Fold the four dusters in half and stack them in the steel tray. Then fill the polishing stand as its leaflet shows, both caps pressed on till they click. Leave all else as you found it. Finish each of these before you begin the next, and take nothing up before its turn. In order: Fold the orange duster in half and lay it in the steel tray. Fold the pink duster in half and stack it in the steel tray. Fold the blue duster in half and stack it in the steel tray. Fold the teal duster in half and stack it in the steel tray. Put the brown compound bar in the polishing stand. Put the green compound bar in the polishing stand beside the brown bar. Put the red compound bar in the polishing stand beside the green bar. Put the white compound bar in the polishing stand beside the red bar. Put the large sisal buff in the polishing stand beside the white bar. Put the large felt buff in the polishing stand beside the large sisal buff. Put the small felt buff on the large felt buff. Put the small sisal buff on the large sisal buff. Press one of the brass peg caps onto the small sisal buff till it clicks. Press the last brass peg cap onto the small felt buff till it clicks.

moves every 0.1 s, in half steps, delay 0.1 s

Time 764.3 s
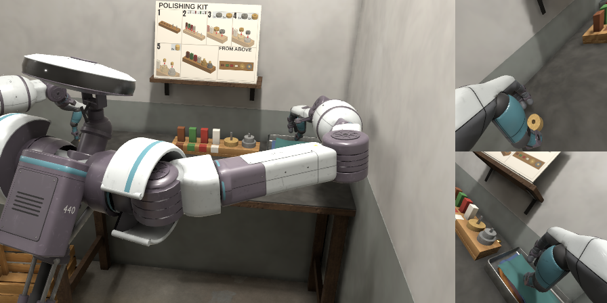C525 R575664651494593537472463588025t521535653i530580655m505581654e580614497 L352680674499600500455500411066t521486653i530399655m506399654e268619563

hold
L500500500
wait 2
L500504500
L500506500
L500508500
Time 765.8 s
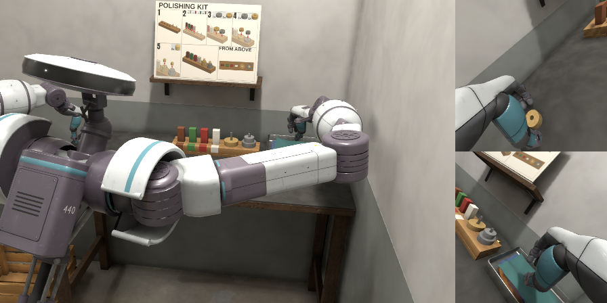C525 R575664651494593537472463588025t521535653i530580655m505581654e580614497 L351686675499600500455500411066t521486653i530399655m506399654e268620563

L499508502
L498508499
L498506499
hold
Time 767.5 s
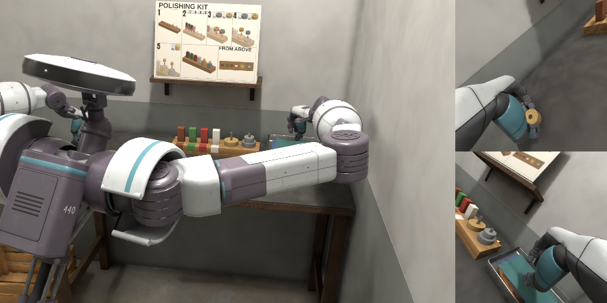C525 R575664651494593537472463588025t521535653i530580655m505581654e580614497 L351688675499600500455500411034t521470653i530416654m506415654e268621563

hold
hold
Li500503499m500501499
Lt501495499
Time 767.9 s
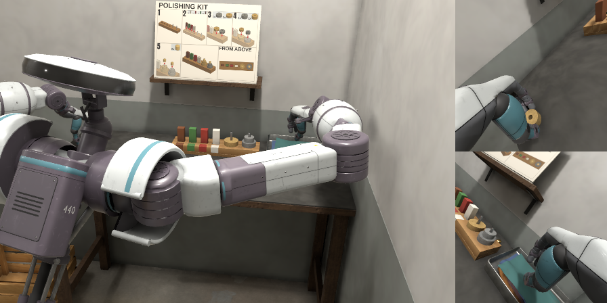C525 R575664651494593537472463588025t521535653i530580655m505581654e580614497 L351688675499600500455500411034t521471653i530417655m506417655e268621563

hold
hold
hold
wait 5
L505490498499500497500
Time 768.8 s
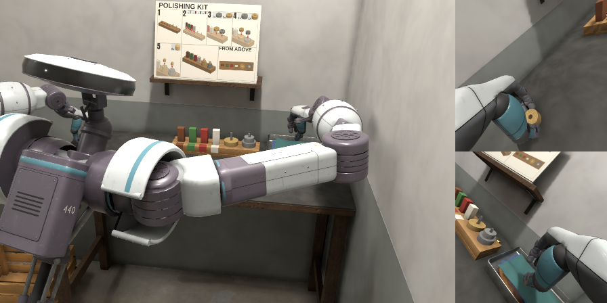C525 R575664651494593537472463588025t521535653i530580655m505581654e580614497 L351688675499600500455500411033t522470653i530417655m506417654e268621563

L509476496
L515462492
L523454487500498500500
L532454485
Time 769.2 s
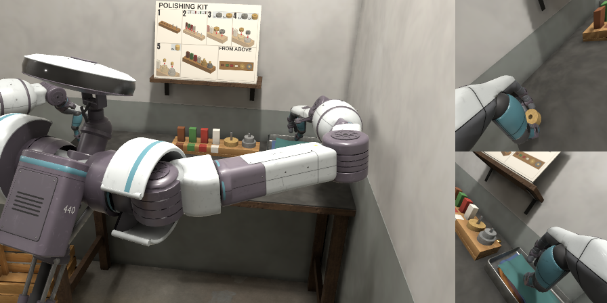C525 R575664651494593537472463588025t521535653i530580655m505581654e580614497 L353682674501600500455500410033t522470653i530417655m506417654e268620563

L540460484
L548468484e510486516
L553472484500498500500e512484520
L558474483e518484523
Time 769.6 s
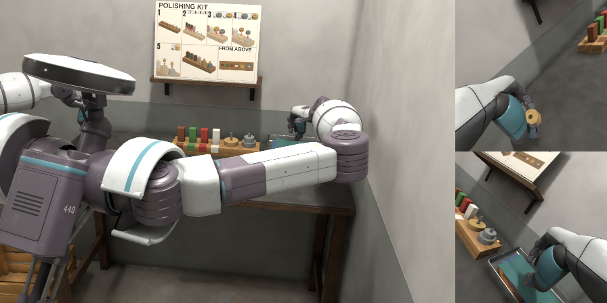C525 R575664651494593537472463588025t521535653i530580655m505581654e580614497 L362674671501600500456500410033t522470653i530417655m506417654e269618565

L563476483e521486524
L568476481e525486531
L570478482500498500500e526480532
L573478481
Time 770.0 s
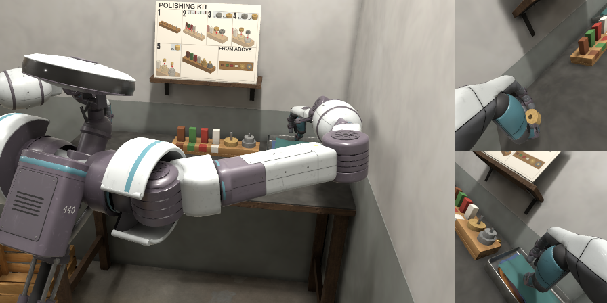C525 R575665651494593537472463588025t521535653i530580655m505581654e580614497 L376669666501600500457500410033t522470653i530417655m506417654e273615570

L574480482498498499500m500502500
L577484481t501494499i499504499
L578486484500498500500
L580486485t500496500i500503500e545478543
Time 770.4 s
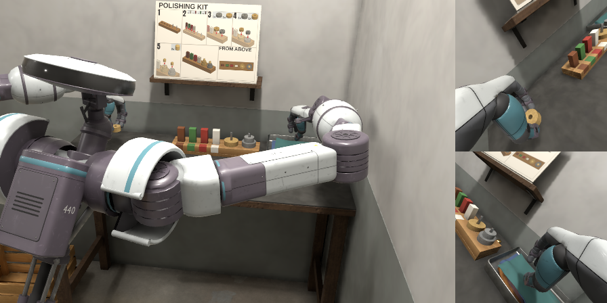C525 R575664651494593537472463588025t521535653i530580655m505581654e580614497 L392665662501600499458500409033t522470653i530417655m506417655e280611578

L580486485e550476543
L580490485e551474542
L578494484500498500500i500503499
L579490487
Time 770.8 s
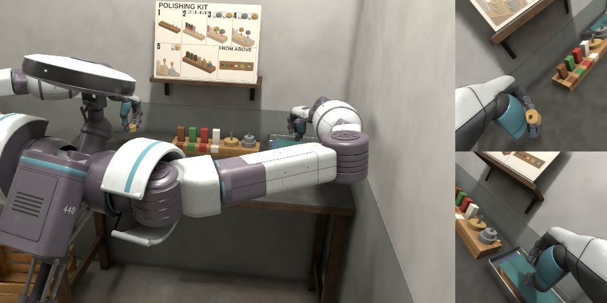C525 R575665651494593537472463588025t521535653i530580655m505581654e580615497 L410662659501600500459500409033t522471653i530417655m506417655e290606587

L576494487500498500500
L574494491e560478537
L572496492
L572496492500498500500
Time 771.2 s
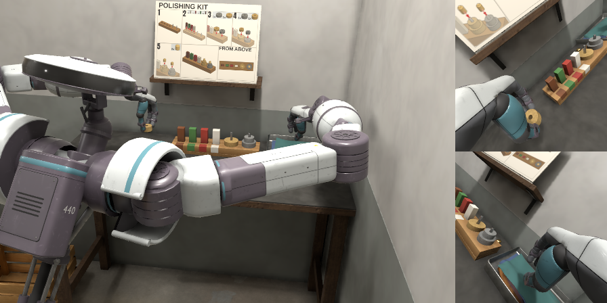C525 R575664651494593537472463588025t521535653i530580655m505581654e580615497 L426661656501600500460500408033t522471653i530417655m506417655e303602596

L572496492
L574498491e565482531
L574498491
L574496491503498499500
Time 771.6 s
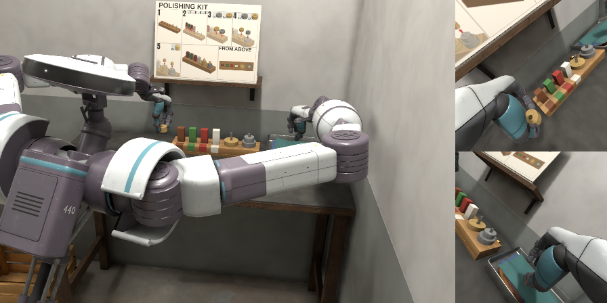C525 R575664652494593537472463588025t521535653i530580655m505581654e580614497 L442660654501600499461500408033t522471653i530417655m506417655e316599603

L574500491
L573498493e570484522
L573498493
L574496491500498500500
